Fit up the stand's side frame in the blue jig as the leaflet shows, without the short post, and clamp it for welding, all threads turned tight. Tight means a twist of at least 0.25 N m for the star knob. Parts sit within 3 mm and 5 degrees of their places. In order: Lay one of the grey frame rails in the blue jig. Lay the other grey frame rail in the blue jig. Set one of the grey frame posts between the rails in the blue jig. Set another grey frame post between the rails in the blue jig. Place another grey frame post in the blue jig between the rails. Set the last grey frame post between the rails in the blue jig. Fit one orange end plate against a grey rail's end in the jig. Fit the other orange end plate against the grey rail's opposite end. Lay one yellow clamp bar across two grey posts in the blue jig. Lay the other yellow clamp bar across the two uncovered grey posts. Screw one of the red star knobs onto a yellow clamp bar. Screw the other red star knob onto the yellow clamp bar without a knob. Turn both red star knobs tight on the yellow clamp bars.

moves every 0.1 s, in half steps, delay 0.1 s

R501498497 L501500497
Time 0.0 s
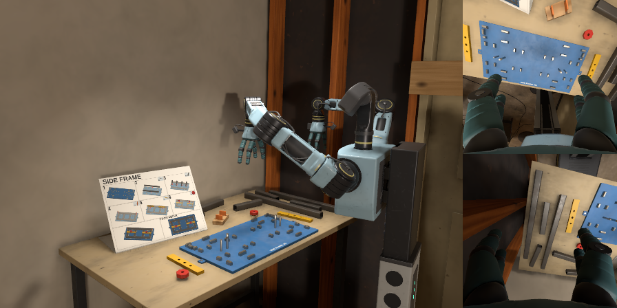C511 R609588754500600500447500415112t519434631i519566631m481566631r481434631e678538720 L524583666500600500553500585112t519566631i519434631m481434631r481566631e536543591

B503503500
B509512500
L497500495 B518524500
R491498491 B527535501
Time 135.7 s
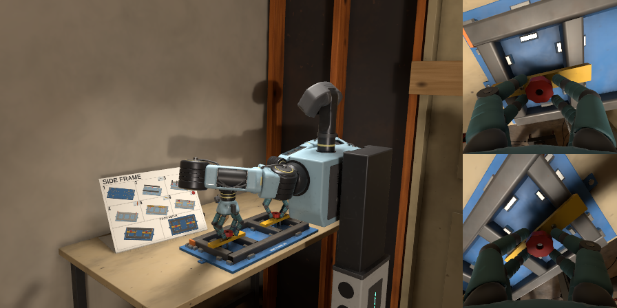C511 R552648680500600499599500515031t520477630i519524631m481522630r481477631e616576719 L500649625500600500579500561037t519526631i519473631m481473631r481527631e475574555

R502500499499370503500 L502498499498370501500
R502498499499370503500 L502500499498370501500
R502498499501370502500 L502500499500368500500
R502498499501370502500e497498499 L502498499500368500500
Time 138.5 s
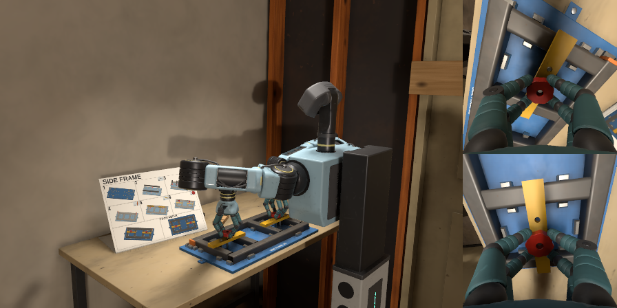C511 R552648680500600499442501582021t520481630i519518630m481517630r481482630e616576719 L500649625500600500409500541019t519517630i519482630m481481631r481519630e475574555

R500498500500628500500 L504498498500630500500e500494504
R500498500502628499500 L504498500500630500500
R500498500500630500500 L504498500500632500500
R500498500499630498500e497498499 L504498500500632500500
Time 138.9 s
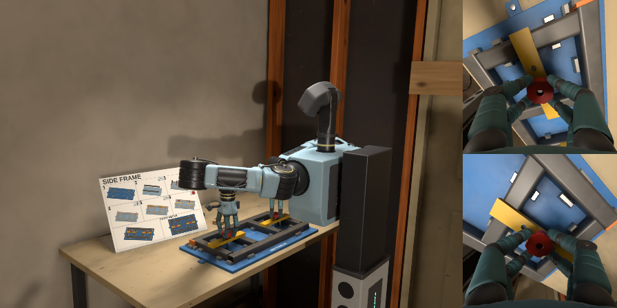C511 R552648680500600499508501600020t520482629i519518630m481517630r481482630e616576719 L500649625500600500457500590019t519517630i519482630m481481630r481519630e475574555

R500498500499630498500 L504498498500632500500
R500498500499630498500 L504498498499632498500e500496500
R500498500499630498500 L504498498499632498500
R501498502499630498500e496496497 L505498497500632500500
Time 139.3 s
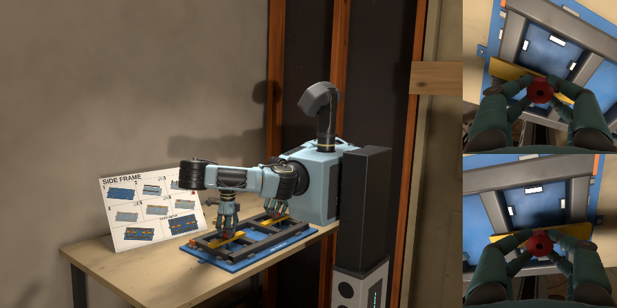C511 R552649680500600499583501555020t520482629i519518630m481517630r481482630e616576719 L499649625500600500545500589019t519517630i519482630m481481631r481519630e475574555

R501498502501630497500 L505498497502632499500
R501498502502630499500 L505498497502632499500
R501498502502630499500 L505498497500630500500e500494500
R501498502500630500500 L505498497500630500500
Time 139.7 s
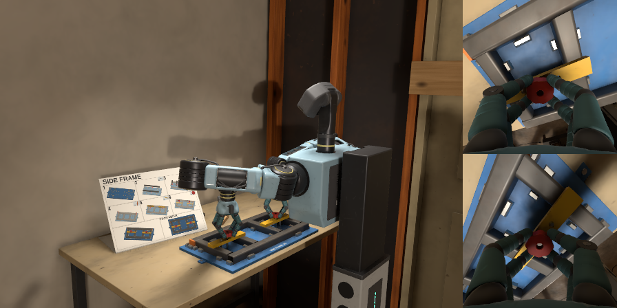C511 R552649680500600499598500478020t520482629i519518630m481517630r481482630e616576719 L500649625500600500596500528019t519517630i519482630m481481631r481519630e475574555

R501498502499630498500t498520491r500534480 L504498498500632500500
R501498502499630498500 L504498498499632498500
R501498502499630498500e500500500 L503498496500632500500e500498500
R501498502499630498500 L503498496500632500500
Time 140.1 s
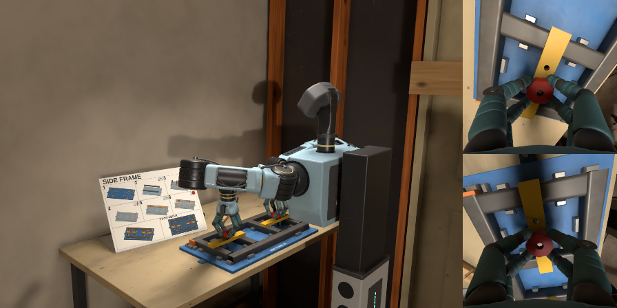C511 R552649680500600499552499415021t519482629i519518630m481517630r481482630e616577719 L500649625500600500587500450019t519517630i519482630m481481631r481519630e475574555

R503498501499630498500t499518493i500470485m500471485r500529484 L503498496500632500500t499481492i500529485m500531484r500471485
R503498501501628497500t500508497i500487495m500487495r500513495 L503498496499630498500t500492497i500513495m500514495r500487495
R503498501501626497500t500499500i500501500m500501500r500499500e500498500 L503498496499628498500t500501500i500499500m500499500r500501500e500496504
R503498501500594500500t500497500i500502500m500502500r500497500 L504498498500594500500t500503500i500497500m500497500r500503500
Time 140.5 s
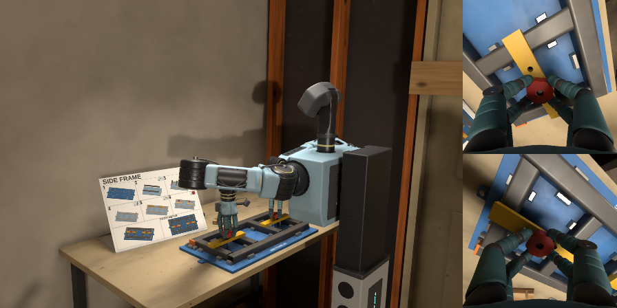C511 R552649680500600498475499403021t519482629i519519630m481518630r481482630e616577719 L500649625500600500523500403020t519517630i519482630m481481631r481519630e475574555

R502498499500550500500t500496500i500504500m500504500r500495500 L504498498500552500500t500505500i500496500m500496500r500504500
Lt499506500i500495500m500495500r500506500
R502498499500504500500t500498500 Lt499507501i500494501m500495500r500506501
Lt499504501m500496500r500503501
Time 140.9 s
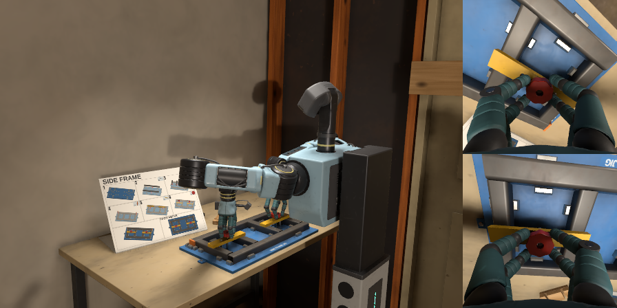C511 R552649680500600499438499421029t520478629i519523631m481522631r481478630e616577719 L500649625500600500481500402029t519522630i519477630m481476631r481523630e475573555

Ri500501500m500502500r500498500 Li500498501m500498500
R502500499500496500500t499498501i500502500m500503500 L502498499500496500500m500499500
R502500499500466500500r500498500 L500498500500464500500m500501500
R502500499500428500500t499498501r500498500 L500498500500422500500
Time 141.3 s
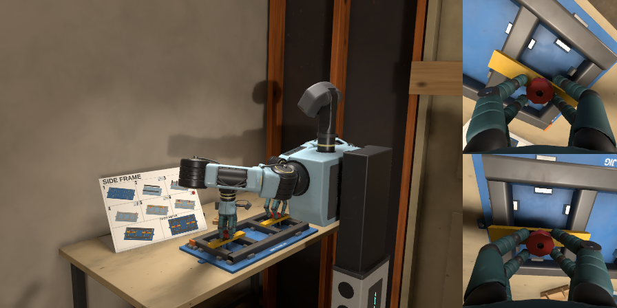C511 R552648680500600499438499422031t520477629i519524631m481524631r481476630e616577719 L500649625501600500481500402037t519526631i519473631m481473631r481527631e475573555

R502500499501398502500t500498501r500498501 L502500499500390500500
R502500499501384502500 L501500497499376503500e500500504
R502498499501382502500i500501500 L501500497498374501500
R502498499501382502500m500501500e497494499 L502498499500372500500
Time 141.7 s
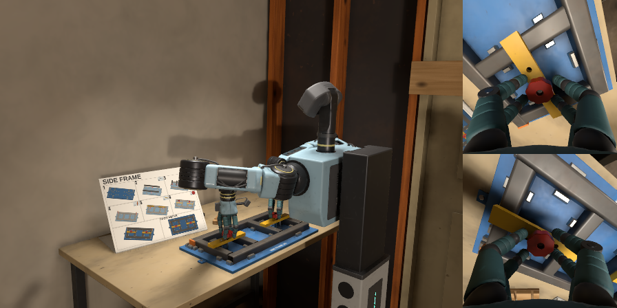C511 R552649680500600499487499401036t519474631i519526631m481526631r481474631e616577719 L500649625501600500538499407037t518526631i519474631m481473631r481527631e475574555

R502498499499382503500 L502498499500372500500
R502500499499380503500 L502498499501372502500
R502500499501382502500 L501500497499372503500e500498504
R502500499501382502500 L502500499500372500500
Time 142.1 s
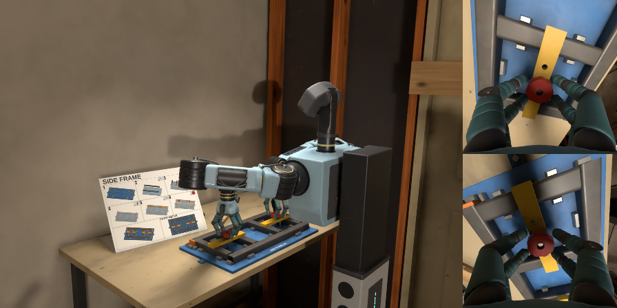C511 R552648680500600498549499413037t519474631i519526631m481526631r481473631e616577719 L500649625501600500588499453037t518526631i519474631m481474631r481527631e475574555

R502498499501382502500e497494499 L502500499500372500500
R502498499501382502500 L502498499500374500500
R502498499501382502500 L502498499498374501500e499498503
R502500499501382502500 L502498499498372501500
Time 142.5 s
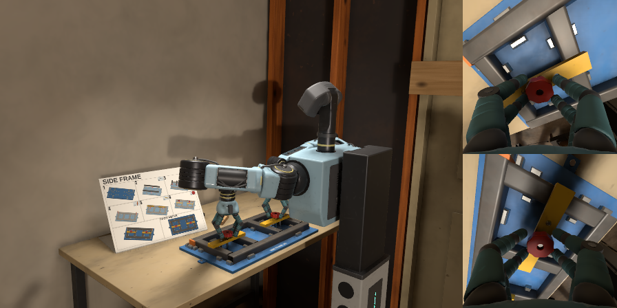C511 R552649680500600499597500477037t519474631i519527631m481527631r481473631e616576719 L500649625501600500592500539037t518526631i519474631m481474631r481527631e475574555

R502500499501380502500 L502500499501372502500
R502500499499380503500 L502500499501372502500e500498500
R502498499499382503500 L502500499500372500500
R502498499499382503500e496494497 L502498499498372501500
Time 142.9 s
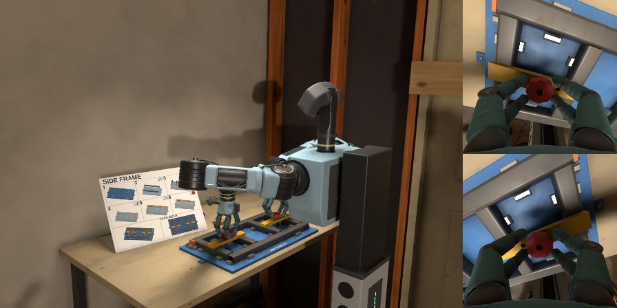C511 R552649680500600499588501548037t519474631i519527631m481527631r481473631e616577719 L500649625500600500537500593037t518526631i519474631m481474631r481527631e475574555

R502498499501382502500 L502498499498372501500
R502498499501382502500 L502498499498374501500
R504500498501382502500 L501500497500374500500e501498502
R504500498501382502500 L501500497500372500500
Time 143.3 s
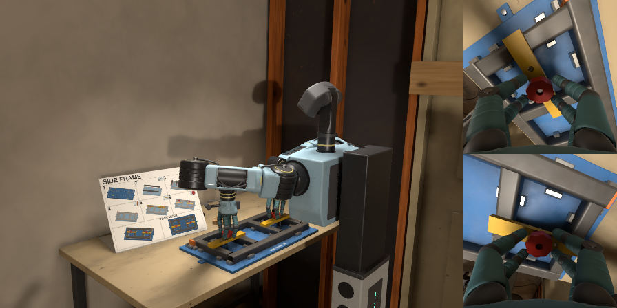C511 R552648680500600499533501594037t519474631i519527631m481527631r481473631e616576719 L500649625500600499460501592037t518526631i519474631m481474631r481527631e475575555

R502500499501382502500 L502498499500372500500
R502500499498382501500 L502498499498372501500
R502500499498382501500e500496500 L502500499498374501500
R502498499499382503500t500504500i500497500m500497500r500504500 L502500499500372500500t500497500i500505500m500503500r500496500e500498500
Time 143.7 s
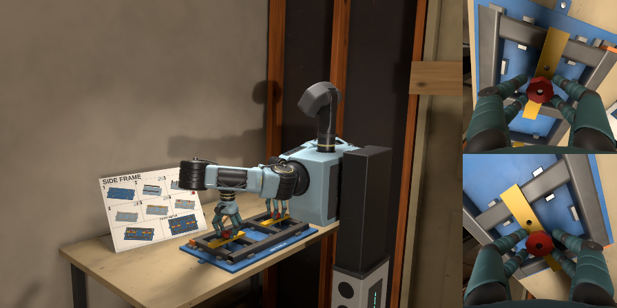C511 R552649680500600499470501595037t519474631i519527631m481527631r481473631e616576719 L500649625501600500411501546037t518526631i519474631m481474631r481527631e475575555

R502498499501380502500t500505500i500496500m500496500r500505500 L502500499501372502500t500495500i500506500m500505500r500494500
R502498499501384502500t500505500r500505500 L502498499500376500500t500495500i500506500
R502500499501414502500t500505500i500496501m500496501r500505500 L502498499500408500500t500495500i500506500m500505500r500494500
R500500500500454500500t500499500i500496501m500496501r500505500 L500498500500450500500t500495500i500506500m500499500r500499500
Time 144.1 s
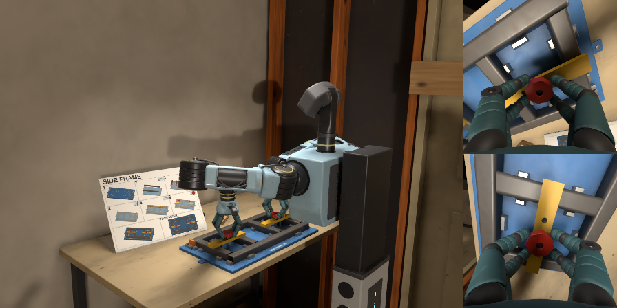C511 R552648680500600499410500543030t519478631i519524631m481524631r481477631e616576719 L500649625500600500408500460028t518522631i519478631m481477631r481522631e475575555

R502500499500484500500i500501500m500496500r500501500 Lt500495500i500501500m500499500
Rm500495500 L502500499t500493497i500513495m500513496r500487495
Rt500509497i500488496m500489496r500512496 Lt500486494i500526488m500525490r500475489
R502500499500504500500t500517494i500475491m500478491r500524490 L502500499500504500500t500483492i500530485m500528488r500471487
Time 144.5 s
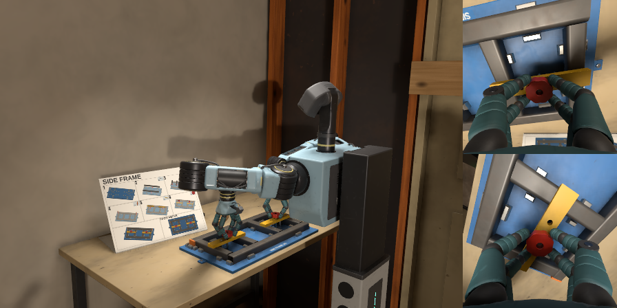C511 R552648680500600499403500523030t519477631i519523631m481521631r481478632e616576719 L500649625500600500419500441024t519519631i519479632m481478631r481521631e475575555

R502500499500534500500t500514495i500479492m500481492r500521492 L502498499500536500500t500483493i500530485m500527488r500471487
R502498499500572500500t499515495i500477491m500478490r500523490 L502498499500578500500t500482492i500531484m500528487r500470485e500494504
R502498499499604498500t499517494i500474488m500475488r500526488 L502498499500610500500i500532483m500529486
R502498499499616498500t499518493i500472487m500473487r500528487e500496500 L502498499500624500500t499480491i500535481m500532484r500467482
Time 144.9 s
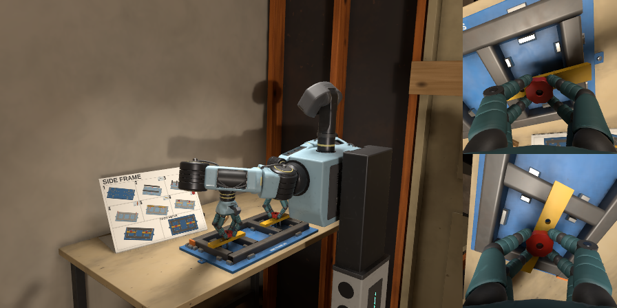C511 R552649680500600499409500541023t519481630i519520630m481518630r481481631e616576719 L500649625501600500409500458020t519517630i519481631m481481630r481518630e475575555

R502498499501618497500t499521491i500469484m500470484r500531484 L502498499500626500500t499479490i500537478m500534482r500464480
R502498499502618499500t499523490i500466482m500467481r500534481 L502498499500628500500m500533482
R500498500502618499500t499524489i500465481m500466480r500535480 L502498499500628500500e499496503
R500498500500620500500 L502498499500628500500
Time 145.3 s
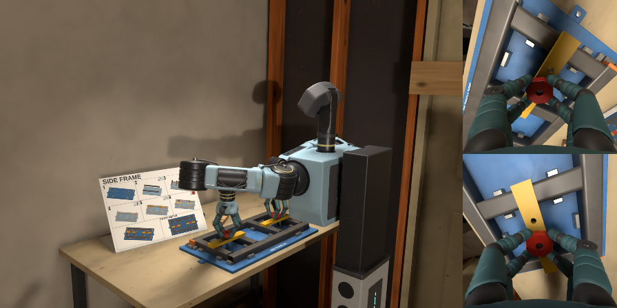C511 R552649680500600499458501591022t519481630i519519630m481517630r481482631e616576719 L500649625501600500406501533019t519517630i519482631m481481630r481518630e475575555

R500498500499620498500 L502498499500628500500
R500498500499620498500e497498499 L501498497502628499500
R500498500499618498500 L501498497502626499500
R500498500501618497500 L501498497502626499500e501494497
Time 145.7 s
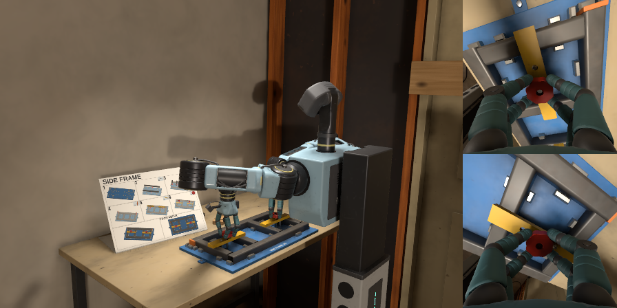C511 R552649680500600498530502595021t519481630i519518630m481517630r481482631e616577719 L500649625501600499458501591019t519517630i519482631m481481630r481518631e475575555

R500498500501618497500 L501498497501628502500
R500498500501620497500e495498498 L502498499501628502500
R500498500500620500500 L501498497500628500500
R501498502500620500500 L501498497500628500500
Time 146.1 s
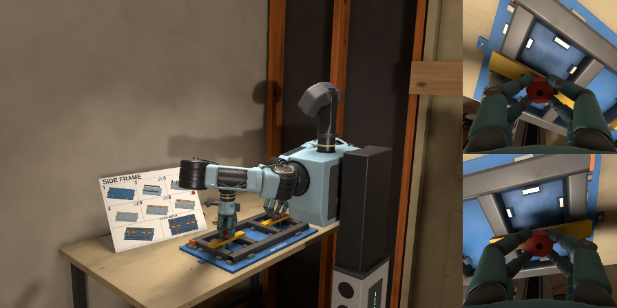C511 R552649680500600499586501551021t519481630i519519630m481517630r481482630e616577719 L500649625500600500534500594019t519517630i519482631m481482630r481518631e475574555

R501498502499618498500 L501498497500628500500e500496500
R501498502499618498500 L501498497500628500500
R501498502499618498500 L501498497500626500500
R501498502499620498500e500500500 L501498497500626500500
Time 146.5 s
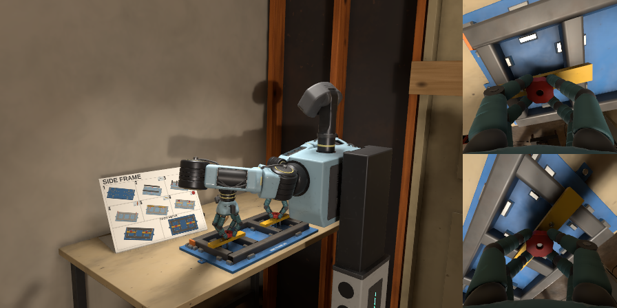C511 R552649680500600499599500489021t519481630i519519630m481517630r481482630e616577719 L500649625500600500586500551019t520517630i519482631m481482630r481519631e475574555

R501498502499620498500 L501498497502628499500i501536479m501532482r501464479
R501498502499620498500 L501498497500628500500
R501498502499618498500 L501498497500628500500e501494502
R503498501499618498500e503498501 L501498497500628500500
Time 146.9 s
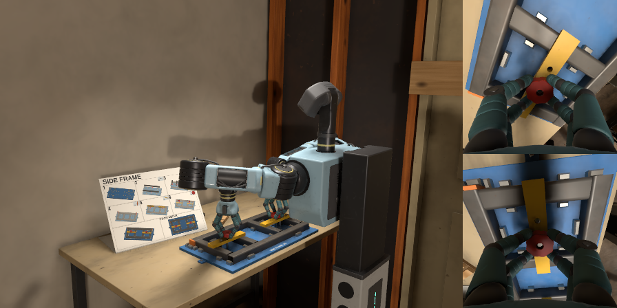C511 R552649680500600499559499419021t519482630i519519630m481518630r481483630e616577719 L500649625500600500594500465019t520517630i519482631m481482630r481518631e475574555

R503498501499618498500 L501498497499628498500
R503498501499620498500t499519492i500469484m500471485r500530484 L501498497499628498500t499482492i501531483m501528486r501469484
R503498501499620498500t500508497i500486495m500487495r500513495 L501498497500626500500t499492498i500514495m500513496r500486495
R503498501499616498500t500499500i500501500m500501500r500499500e503498501 L501498497500624500500t500501500i500499500m500499500r500501500
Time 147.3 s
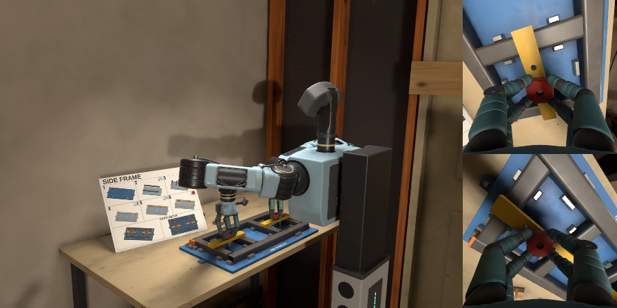C511 R552649680500600499490499401021t519482630i519519630m481518630r481483630e616577719 L500649625500600500541499409019t520517630i519482631m481482630r481518631e475573556

R503498501499586498500t500497500i500502500m500503500r500497500 L501498497500592500500t500503500i500497500m500497500r500503500
R502498499500546500500t500495500i500504500m500504500r500495500 L501498497500550500500t500504500i500496500m500496500r500504500
Lt499507500i500494500m500494500r500506500
L502500499t499508501i500494500m500494500
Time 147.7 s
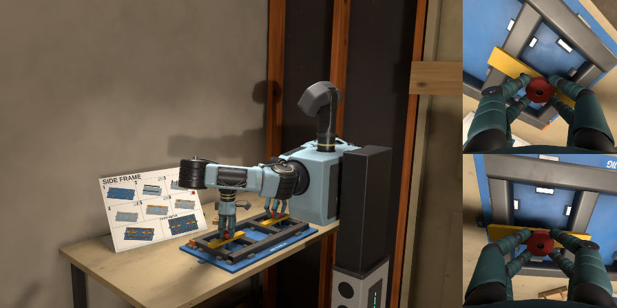C511 R552649680500600498439499421028t519478630i519523631m481521631r481480631e616577719 L500649625500600500484500401026t520520630i519478631m481478631r481522631e475574555

Rt499500500i500502500 Lt499504501m500495500
Rt500501500i500501500 Li500498500m500498500
Rt500500501m500502500r500497500 Li500500499
R502500499500484500500t500498501i500501500m500503500 L502498499500486500500i500501500m500501500
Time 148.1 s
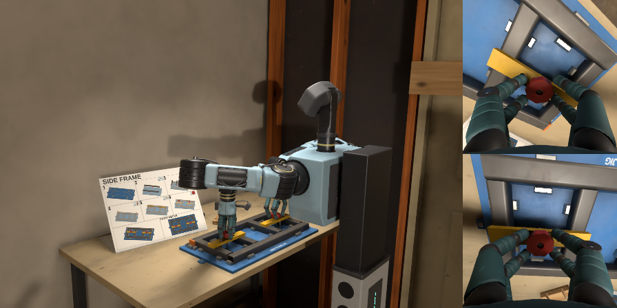C511 R552649680499600498438498422032t519477630i519525631m481523631r481477631e616577719 L500649625500600500482500402038t519527631i519473631m481473631r481526631e475574555

R502500499500444500500 L502498499500450500500
R502500499500404500500t500498500i500501500 L502498499500414500500e500498500
R502498499501382502500m500501500r500499500 L502498499500392500500
R502498499501374502500t500499500e497496499 L502498499500386500500
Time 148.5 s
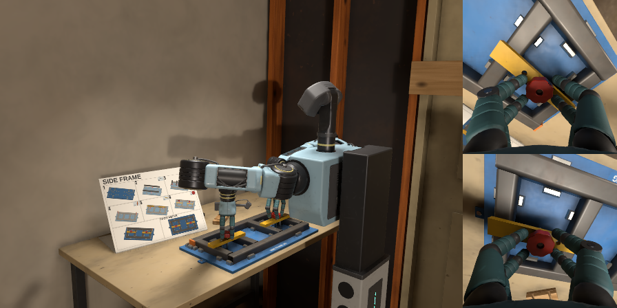C511 R552649680500600498462498407035t519475631i519526631m481526631r481474631e616577719 L500649625500600500508500400037t519526631i519473631m481473631r481527631e475574555

R504498498501374502500 L502498499500386500500
R504500498501374502500 L502500499500386500500
R502500499501374502500 L502500499500386500500e500498500
R502500499499372503500e500496500 L502500499500386500500
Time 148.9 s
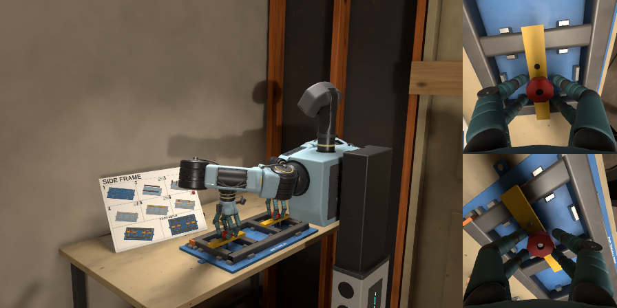C511 R552649680500600499529499404036t519474631i519526631m481526631r481474631e616577719 L500649625500600500564499423037t519526631i519473631m481473631r481527631e475574555

R502498499499372503500 L502498499498386501500
R502498499499372503500 L502498499498384501500
R502498499501374502500 L502500499501384502500
R502500499501374502500 L502500499501386502500
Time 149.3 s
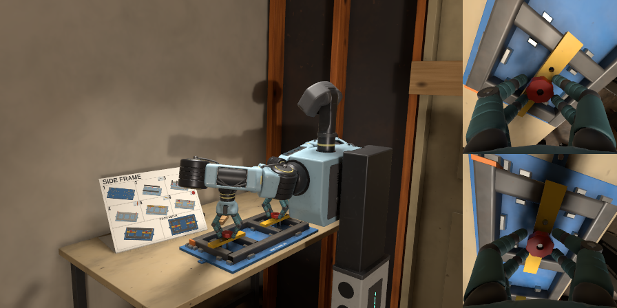C511 R552649680500600498593499462036t519474631i519526631m481526631r481474631e616577719 L500649625501600499600499492037t519526631i519473631m481473631r481527631e475574555

R501500497501374502500e495496498 L502500499500386500500
R502500499499374503500 L502498499500386500500e501498506
R502498499499372503500 L502498499500386500500
R502498499499372503500 L502498499498386501500
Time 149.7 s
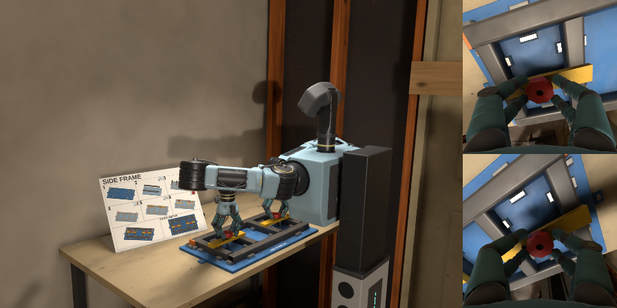C511 R552649680500600499592500538036t519474631i519526631m481526631r481474631e616576719 L500649625501600500581500559037t519526631i519473631m481473631r481527631e475575555

R502500499501372502500 L502500499498384501500
R502500499501374502500 L502498499498384501500e500498504
R502498499499374503500 L502498499501386502500
R502498499499374503500e503496501 L502498499501386502500
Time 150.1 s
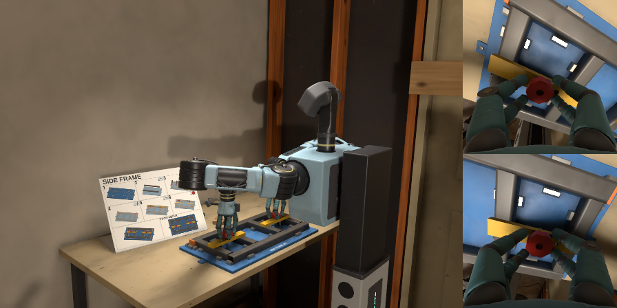C511 R552649680500600499547501588036t519474631i519526631m481526631r481474631e616576719 L500649625501600499531500595037t519526631i519473631m481473631r481527631e475574555

R502498499499374503500 L502500499500386500500
R502500499501372502500 L502500499500386500500
R502500499501372502500 L502500499500386500500
R502500499501372502500 L502498499498386501500e499498503
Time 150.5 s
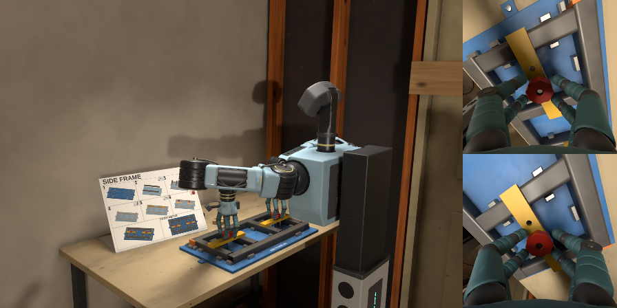C511 R552649680500600499461501592036t519474631i519526631m481526631r481474631e616576719 L500649625501600500454500589037t519526631i519473631m481473631r481527631e475574555

R502498499499374503500e499494498 L502498499498384501500
R502498499499374503500t500504500i500495500m500495500r500504500 L503500501500384500500t500495500i500505500m500504500r500495500
R502498499501374502500 L503500501500386500500
R502500499501390502500t500504500r500504500 L502500499500400500500t500495500i500505500m500504500r500495500e500498504
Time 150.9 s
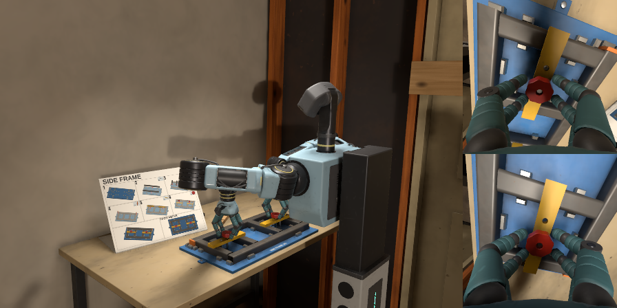C511 R552649680500600499407500538035t519475631i519525631m481525631r481474631e616576719 L500649625500600500407500536035t519525631i519474631m481474631r481526631e475575555

R502500499500430500500t500504500i500499500m500496500r500504500 L502498499500436500500t500500499i500505500m500504500r500495500
R502500499500468500500t500499500i500501500m500496500r500504500 L502498499t500501500i500500499m500504500r500495500
Rm500501500r500504500 Lm500504500r500501500
Rt499502499i500495499m500496499r500503499 Lt500499500i500504499m500502500r500496499
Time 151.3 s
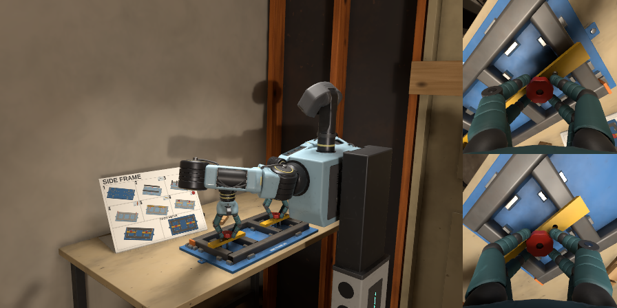C511 R552649680500600499401500489028t519479631i519522631m481521631r481478631e616576719 L500649625500600500400500492028t519523631i519478631m481478631r481521631e475574555

Rt499513496i500480493m500482493r500517494 Lt500488496i500520494m500517494r500482493
Rt500520493i500472488m500472488r500525489 Lt500480492i500532486m500529486r500469485
R502498499500516500500t500519493i500472488m500472487r500526488 L500498500500514500500t500479491i500533483m500531484r500467483
R502498499500556500500 L500498500500550500500t500479491i500535481m500532482r500466481
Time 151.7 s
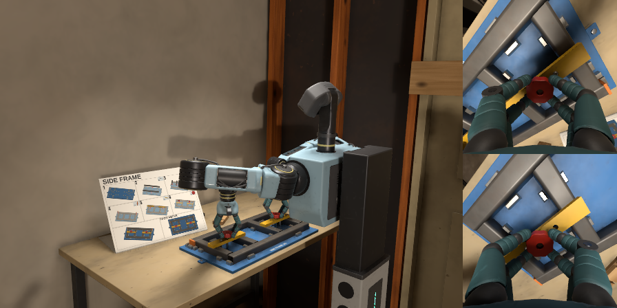C511 R552649680500600499401500488023t519480630i519520630m481519630r481481630e616576719 L500649625501600500400501492023t519520630i519480631m481481630r481519630e475574555

R502498499499596498500t499516494i500476489m500476489r500523490 L502498499500586500500t500479491i500536480m500533482r500465481
R502498499499620498500t499517493i500474488m500475488r500525488e500498500 L502498499500608500500
R502498499499626498500t499520492i500471486m500471486r500528486 L502498499500614500500
R502498499501626497500t499522490i500468483m500468483r500532483 L500498500501616502500e500494504
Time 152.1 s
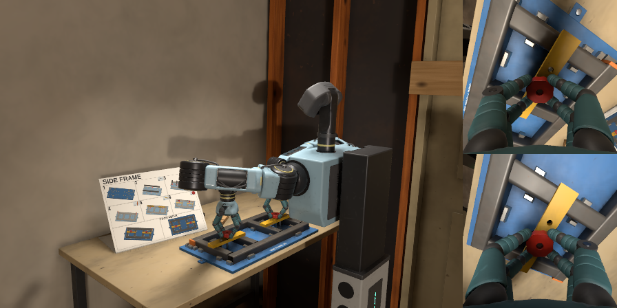C511 R552649680500600498406501535022t519481630i519519630m481518630r481481630e616576719 L500649625501600499406501534022t520518629i519481631m481482630r481518630e475575555

R502498499501626497500t500523489i500466481m500467481r500533481 L500498500503616501500
R502498499499626498500r500533482 L500498500502616499500
R500498500500628500500t499522490 L500498500500614500500t498480491i500537479
R500498500500628500500e500498500 L500498500500614500500e500496504
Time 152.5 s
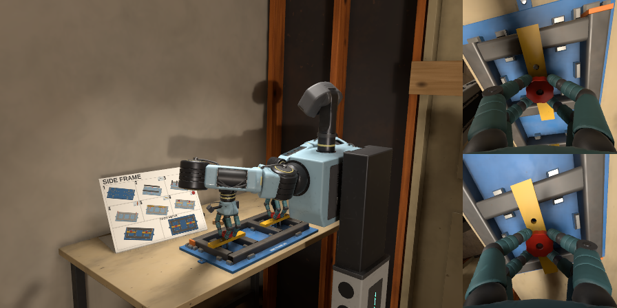C511 R552649680500600499458501591021t520482629i519519630m481517630r481482630e616576719 L500649625501600500451501587021t520518629i519481631m481482630r481518630e475575555

R500498500501628497500 L500498500503614501500
R500498500499626498500 L500498500502614499500
R500498500499626498500 L500498500502616499500
R500498500499628498500e500498500 L500498500500616500500e500496500
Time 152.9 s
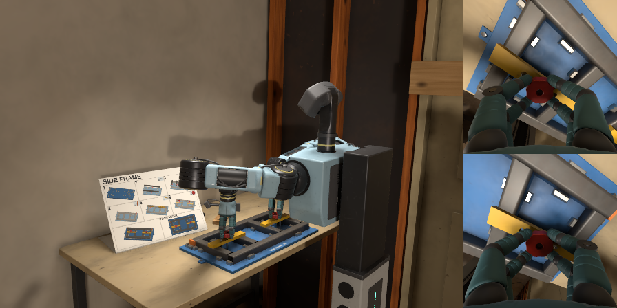C511 R552649680500600499535501594021t519482629i519518630m481517630r481482630e616577719 L500649625500600499519500598021t519518629i519481631m481482630r481518630e475574556

R500498500499628498500 L500498500502616499500
R500498500499628498500 L500498500502614499500
R500498500499626498500 L501498502502614499500
R501498502501626497500 L501498502500614500500e499496503
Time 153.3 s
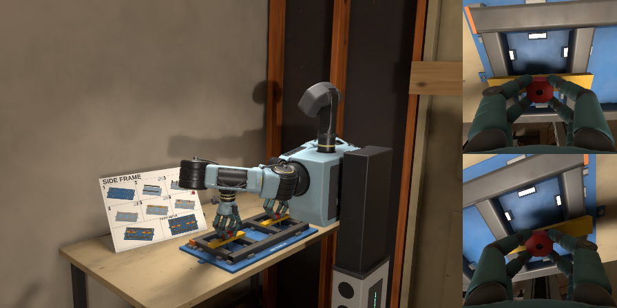C511 R552649680500600499591501542021t519482629i519518630m481517630r481482630e616577719 L500649625500600499579500561021t519518629i519481631m481482630r481518630e475574556

R501498502501628497500 L501498502500616500500
R501498502499628498500e500496500 L501498502502616499500
R501498502499628498500 L501498502501616497500
R501498502499626498500 L501498502500614500500
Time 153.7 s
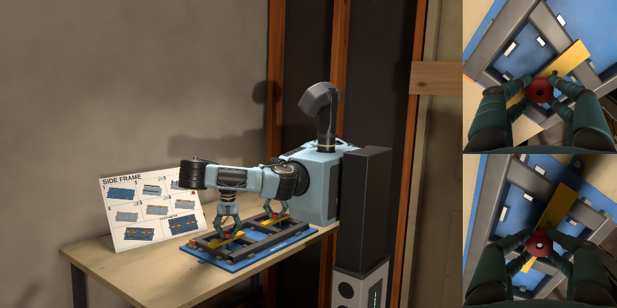C511 R552649680500600499597500475021t519482629i519518630m481517630r481482630e616577719 L500649625500600499600500504021t519519629i519481631m481482630r481518630e475574556

R501498502499626498500 L501498502500614500500
R501498502499628498500e500500500 L503498501500614500500e501496502
R501498502499628498500 L503498501499616498500
R503498501501628497500 L503498501500616500500
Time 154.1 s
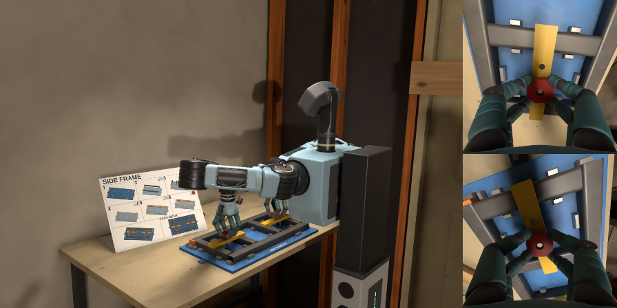C511 R552649680500600498542499409021t519482629i519519630m481518630r481482630e616577719 L499649625500600500573500431021t519519629i519481631m481483630r481518630e475574556

R503498501499628498500 L503498501499616498500
R502500499500496500500 L502498499500496500500
hold
hold
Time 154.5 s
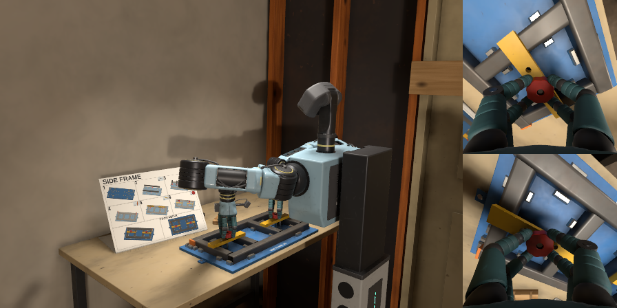C511 R552649680500600499479499402021t519482629i519519630m481517630r481482630e616578719 L499650625500600500523500403021t519519629i519482630m481483630r481518630e475574556

hold
hold
R503498501500498500500t499519492i500469484m500470484r500530484
R503498501500494500500t500509497i500485494m500486494r500514494
